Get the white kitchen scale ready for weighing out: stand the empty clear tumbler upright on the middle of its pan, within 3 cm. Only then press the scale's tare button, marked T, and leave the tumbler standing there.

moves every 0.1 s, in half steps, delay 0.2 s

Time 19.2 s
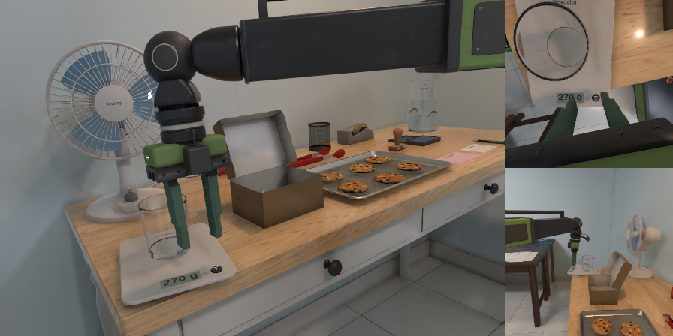C515 R477562376502600496583500555035e498495379

hold
hold
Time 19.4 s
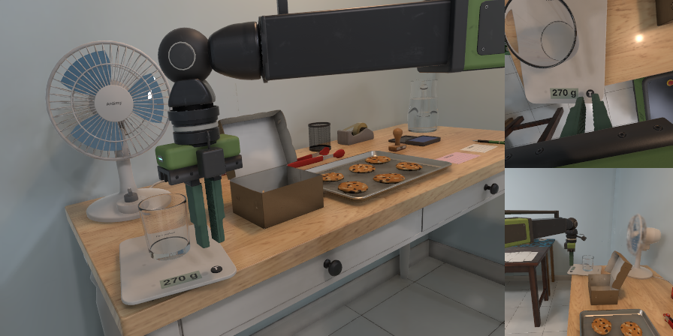C515 R480562374500600499583500555007e504495375

hold
hold
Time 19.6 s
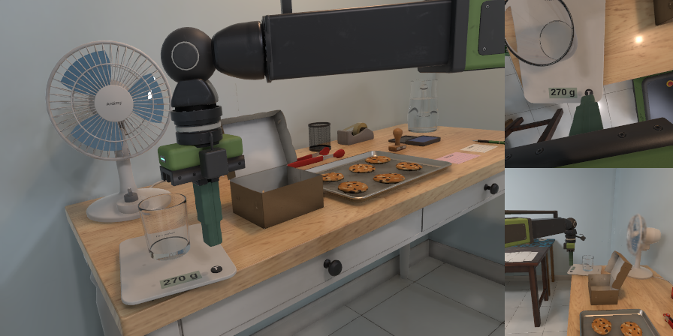C515 R480562374500600500583500555000e505495375

hold
R500502500
R500514500e500514500
R500532500e500532500
R500550500e500548500
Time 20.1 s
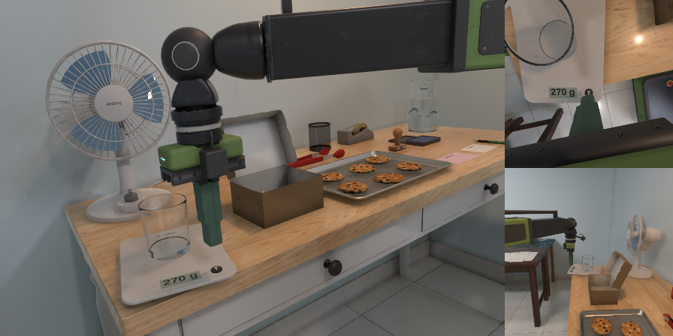C515 R480562374500600500583500555000e505495375

R500560500e500558500
R500556500e500556500
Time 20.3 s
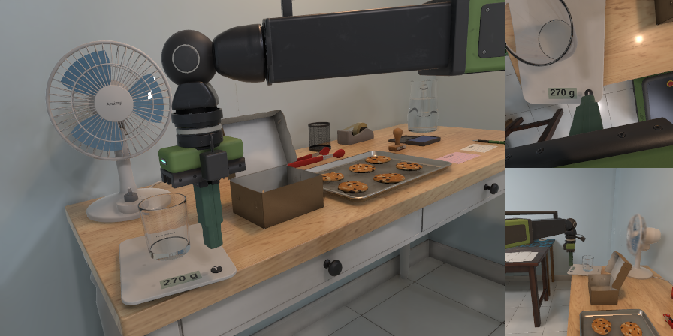C515 R480563374500600500583500555000e505496375

R500542500e500542500
hold
